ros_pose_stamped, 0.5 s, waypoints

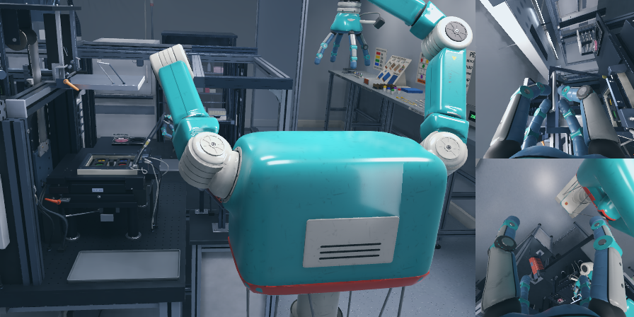R 330 -132 617, 0 0 -100, 0 100 0, 126, tips 0 -73 123, 72 0 123, 0 72 123, -72 0 123. L 574 337 378, 84 51 17, 40 -36 -84, 19, tips 0 16 123, 17 0 123, 0 -16 123, -17 0 123. Base. Camera -838 365 740, 93 -17 -32, -17 -99 4
right_pose: {position: {x: 0.3301, y: -0.1317, z: 0.6172}, orientation: {x: -0.001, y: -1.000, z: 0.000, w: 0.001}}
right_gripper: {position: 0.1261}
right_thumb: {thumb_x: 0.0000, thumb_y: -0.0726, thumb_z: 0.1232}
right_index: {index_x: 0.0724, index_y: 0.0000, index_z: 0.1233}
right_middle: {middle_x: 0.0000, middle_y: 0.0724, middle_z: 0.1233}
right_ring: {ring_x: -0.0724, ring_y: 0.0000, ring_z: 0.1233}
left_pose: {position: {x: 0.5744, y: 0.3372, z: 0.3777}, orientation: {x: -0.624, y: 0.151, z: -0.541, w: 0.543}}
left_gripper: {position: 0.0188}
left_thumb: {thumb_x: 0.0000, thumb_y: 0.0158, thumb_z: 0.1230}
left_index: {index_x: 0.0167, index_y: 0.0000, index_z: 0.1230}
left_middle: {middle_x: 0.0000, middle_y: -0.0165, middle_z: 0.1230}
left_ring: {ring_x: -0.0166, ring_y: 0.0000, ring_z: 0.1229}
base: {forward: 0.0000, left: 0.0000, turn_left: 0.000}

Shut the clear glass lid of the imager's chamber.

right_pose: {position: {x: 0.3301, y: -0.1313, z: 0.6172}, orientation: {x: -0.001, y: -1.000, z: 0.000, w: 0.000}}
left_pose: {position: {x: 0.5743, y: 0.3400, z: 0.3793}, orientation: {x: -0.625, y: 0.151, z: -0.541, w: 0.542}}
left_gripper: {position: 0.0020}
left_thumb: {thumb_x: 0.0000, thumb_y: 0.0065, thumb_z: 0.1230}
left_index: {index_x: 0.0080, index_y: 0.0000, index_z: 0.1232}
left_middle: {middle_x: 0.0000, middle_y: -0.0077, middle_z: 0.1232}
left_ring: {ring_x: -0.0083, ring_y: 0.0000, ring_z: 0.1231}
base: {forward: 0.0000, left: -0.0001, turn_left: 0.000}
